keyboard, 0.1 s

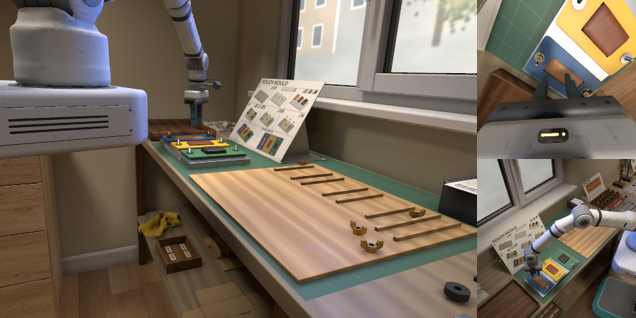R -152 180 1248, 0 100 1, -35 1 -94, 32. Base. Camera 270, 1 24 97, 100 -5 0

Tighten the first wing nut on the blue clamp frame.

> a6 s3 q7
